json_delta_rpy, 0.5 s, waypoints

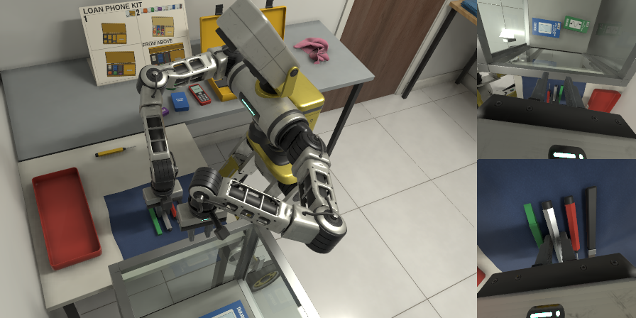R 423 69 17, 0 0 -100, -100 8 0, 17. L 420 297 233, 0 0 -100, 99 -17 0, 32. Base. Camera 698 745 1152, -41 -51 -76, -86 49 13

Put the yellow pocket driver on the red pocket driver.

{"right": {"position": {"x": 0.3, "y": 0.0, "z": 0.1}, "rotation": {"roll": -0.2, "pitch": 0.0, "yaw": 0.0}, "grip": 0.29}, "left": {"position": {"x": 0.0, "y": 0.3, "z": -0.1}}}
